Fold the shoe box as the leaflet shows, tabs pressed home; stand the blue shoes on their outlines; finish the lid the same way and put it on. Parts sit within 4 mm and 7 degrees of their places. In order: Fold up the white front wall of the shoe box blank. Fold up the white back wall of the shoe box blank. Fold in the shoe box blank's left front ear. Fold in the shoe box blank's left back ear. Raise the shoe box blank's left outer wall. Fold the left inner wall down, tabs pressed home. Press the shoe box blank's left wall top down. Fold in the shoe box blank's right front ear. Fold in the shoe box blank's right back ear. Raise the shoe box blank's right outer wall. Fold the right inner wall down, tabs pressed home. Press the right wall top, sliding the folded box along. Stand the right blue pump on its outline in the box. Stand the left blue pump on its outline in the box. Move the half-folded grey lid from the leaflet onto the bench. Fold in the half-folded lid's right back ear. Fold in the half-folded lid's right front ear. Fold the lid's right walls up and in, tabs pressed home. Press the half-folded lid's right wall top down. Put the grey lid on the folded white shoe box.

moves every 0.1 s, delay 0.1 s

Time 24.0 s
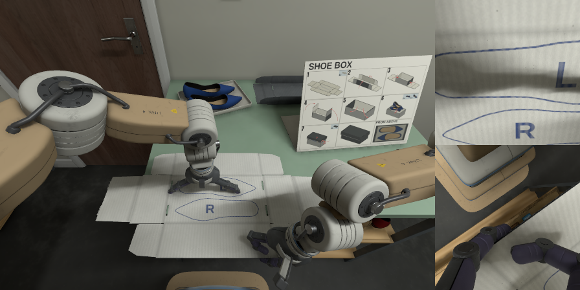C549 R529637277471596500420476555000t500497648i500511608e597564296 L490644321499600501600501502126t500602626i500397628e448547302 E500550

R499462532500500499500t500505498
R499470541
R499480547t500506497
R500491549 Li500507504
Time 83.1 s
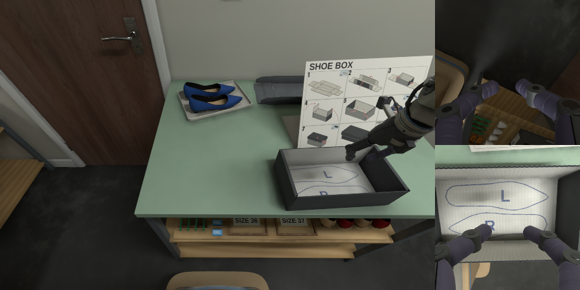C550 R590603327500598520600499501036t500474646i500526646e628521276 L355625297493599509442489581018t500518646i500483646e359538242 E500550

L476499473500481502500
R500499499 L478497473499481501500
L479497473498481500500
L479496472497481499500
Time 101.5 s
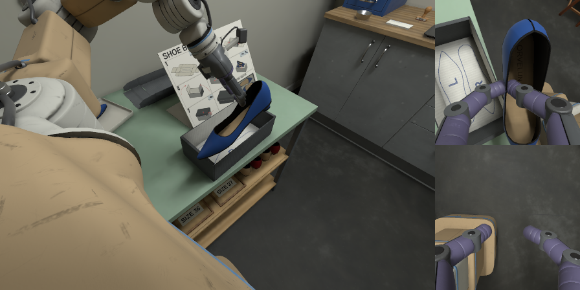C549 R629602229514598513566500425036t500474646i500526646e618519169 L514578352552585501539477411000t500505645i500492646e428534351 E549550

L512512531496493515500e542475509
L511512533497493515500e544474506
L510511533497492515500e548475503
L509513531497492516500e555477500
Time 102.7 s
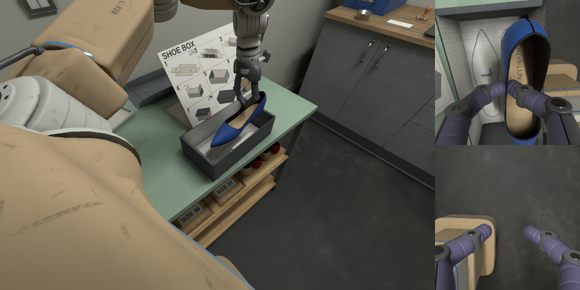C550 R629602229514598513566500425036t500474646i500526646e618519168 L522601378507600497566493425000t500505645i500493645e472519352 E549550

L499503498500499498500
L499511498499499496500
L498526499498499497500
L498539499
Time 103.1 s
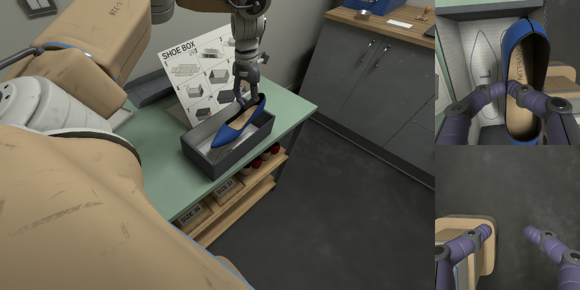C549 R629602229514598513566501425036t500474646i500526646e618519168 L522603378509600497567492426000t500506645i500493645e470521354 E549550

L499546499
L499544499
L498535499
L499522499t500482490i500527484
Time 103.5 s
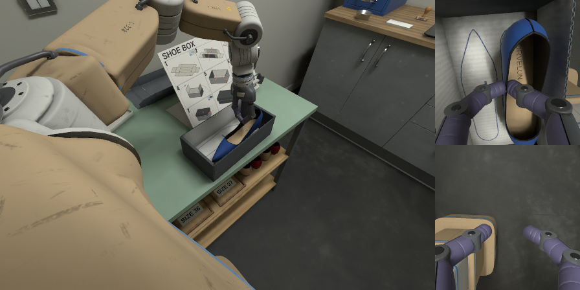C550 R629602229514598513566500425036t500474646i500526646e618519168 L522622378510599496567490427000t500505645i500493646e471531355 E549550

L499509498t500494497i500510496
L499502498t500501500i500499500
Lt500503500i500497500
Lt500504500i500495500
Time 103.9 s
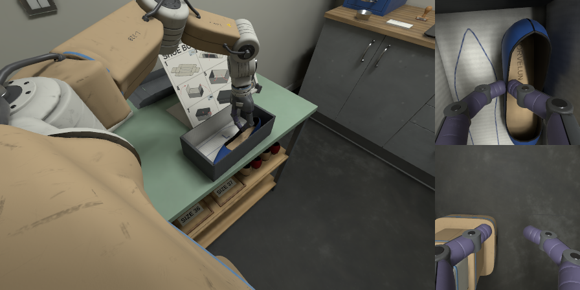C549 R629602229514598513566500425036t500474646i500526646e618519168 L522628378510599496567490426000t500507646i500492646e472535355 E549550

Lt500507500i500494500
hold
Li500498501
L499497499t500501500
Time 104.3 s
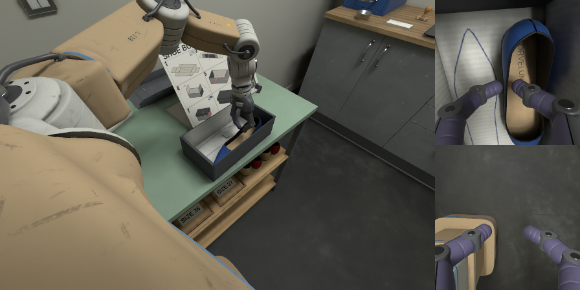C549 R629602229514598513566500425036t500474646i500526646e618519168 L522628378510599496567490426011t500514646i500486646e472535355 E549550

L499489499
L499479499t500503500i500498500
L499469499
L499462498t500502500
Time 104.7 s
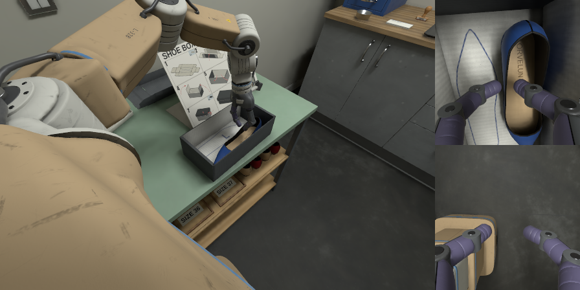C549 R629602229514598513566500425036t500474646i500526646e618519168 L522624378510599496567490426014t500516646i500485647e471532355 E549550

L499459499500500500500
L499460499
L499475499
hold
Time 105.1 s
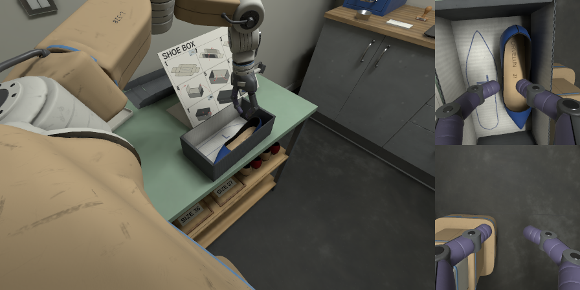C549 R629602229514598513566500425036t500474646i500526646e618519169 L522609378511599496567490426018t500518646i500483647e469524355 E549550

L499498499
hold
L497499497500499500500
L488500491497493498500
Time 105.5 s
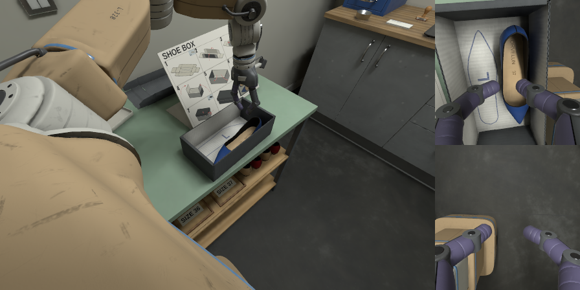C549 R629602229514598513566500425036t500474646i500526646e618519168 L522606378510599496567490426018t500518646i500483647e469523354 E549550

L478500484494487496500
L473500481492484494500
L473499481492483494500
L475498481492483495500
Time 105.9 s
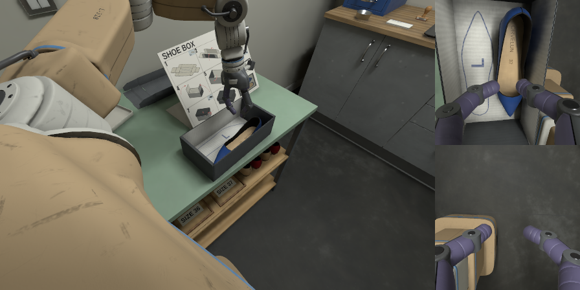C549 R629602229514598513566501425036t500474646i500526646e618519168 L515607373516598491577482439018t500518646i500483647e456525356 E549550

L475496480492483495500
L476494480493483494500
L476492481494482494500
L476491482495482494500
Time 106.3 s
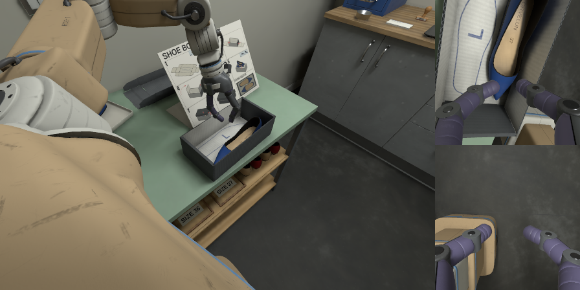C549 R629602229514598513566500425036t500474646i500526646e618519169 L505606365527595487587470462018t500518646i500483647e436530354 E549550

L476491483496482495500
L476494489496483496500
L477497497495482498500
L478501505493482499500
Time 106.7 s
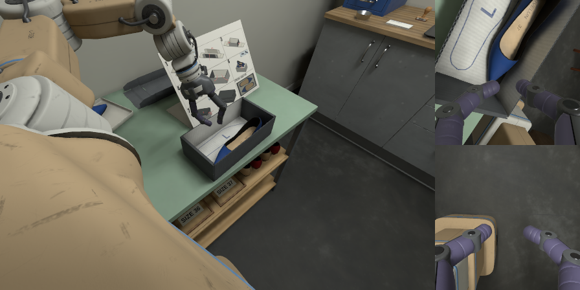C549 R629602229514598513566500425036t500474646i500526646e618519169 L496603359538592490591461487018t500518646i500483647e419535347 E549550

L479504511493483500500
L478506513493483501500
L478505513493482501500
L475504512493482501500
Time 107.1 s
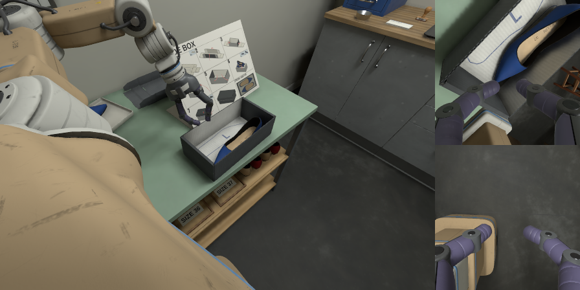C549 R629602229514598513566500425036t500474646i500526646e619519169 L487605363541591491591461515018t500518646i500483647e412538342 E549550

L473504512494482501500
L472504512495481501500
L472504511495482501500
L470504510494482501500
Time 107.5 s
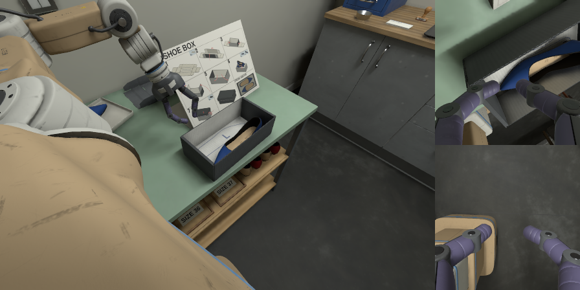C549 R629602229514598513566500425036t500474646i500526646e619519169 L476607369542591494583464542018t500518646i500483647e407540338 E549550

L469502510495482501500
L467501510495481502500
L466501508495481502500e489495489
L465501508496481502500e489491487
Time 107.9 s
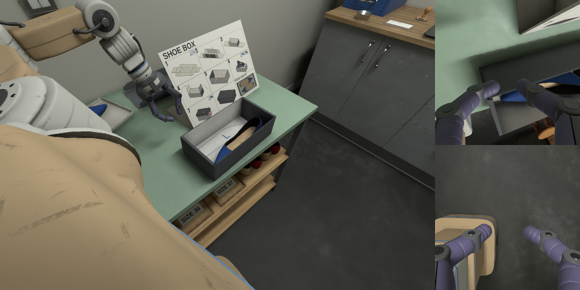C549 R629602229514598513566500425036t500474646i500526646e619519169 L463609373542591498569470566018t500518646i500483647e402542332 E549550

L464500508496481502500e490489488
L463498507496481502500e490489489
L462497505497481502500e491489486
L461497504497481502500e490487486
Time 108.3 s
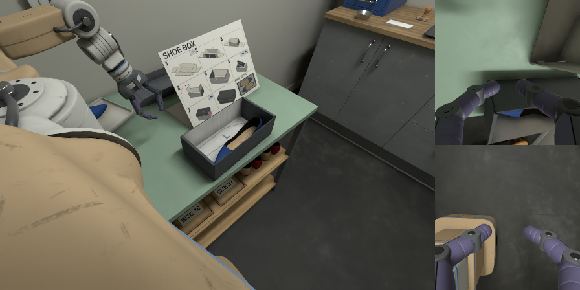C549 R629602229514598513566500425036t500474646i500526646e619519169 L448609377540592503549476584018t500518646i500483647e397538327 E549550

L461496504497482502500e492485488
L459493503498482502500e493485487
L458491501499481502500
L456490500499480502500
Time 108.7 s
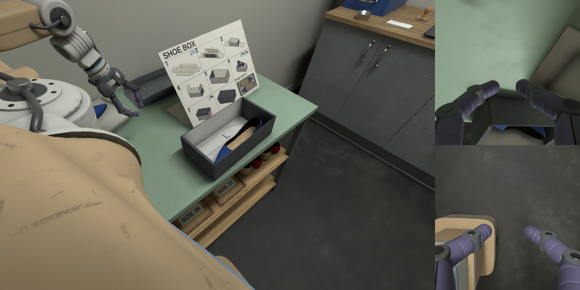C549 R629602229514598513566500425036t500474646i500526646e619519169 L431608379536593509525481595018t500518646i500483647e394532321 E549550

L457491500498481502500e495488488
L463495501497481501500
L469501502497481500500
L474507503496481499500
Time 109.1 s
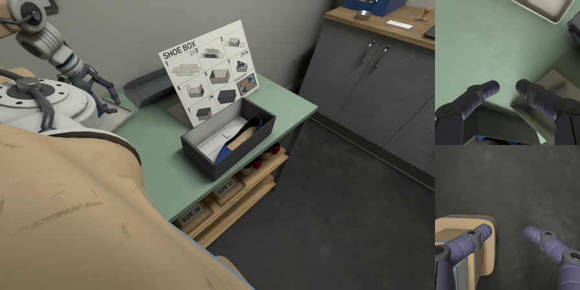C549 R629602229515598513566500425036t500474646i500526646e619519169 L413605380531594516498484599018t500518646i500483647e392528316 E549550

L477510504495482499500
L477511504495481500500
L476511503496481500500
L472510502496481500500
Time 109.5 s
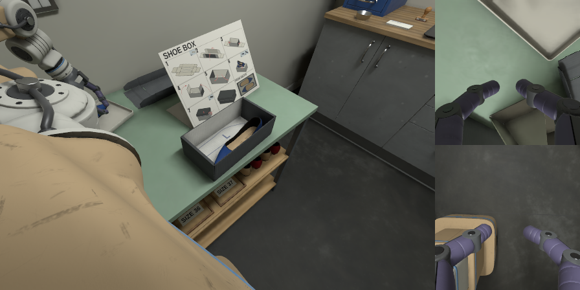C549 R629602229514598513566500425036t500474646i500526646e619519169 L403609382528595517471491595018t500518646i500483647e392530318 E549550

L471508501497482501500
L470507501497481502500
L468507500497480502500
L466505500498481503500
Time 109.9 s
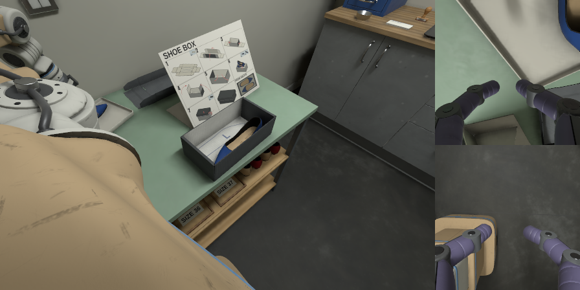C549 R629602229514598513566500425036t500474646i500526646e619519169 L391614383522596519446496584018t500518646i500483647e393531320 E549550

L464503499499481504500
L462501499499481504500
L460500498499481504500
L459497496500482505500
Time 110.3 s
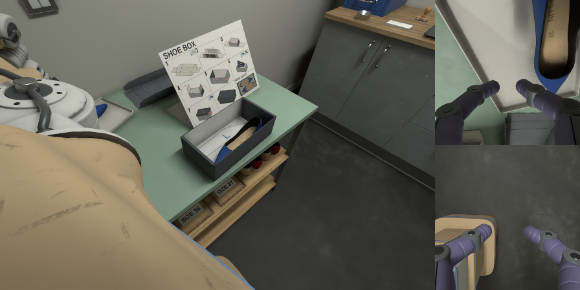C549 R630602229514598513566500425036t500474646i500526646e619519169 L376616383513597521425495566018t500518646i500483647e395533323 E549550

L461494495501483506500
L474494496501489505500
hold
hold
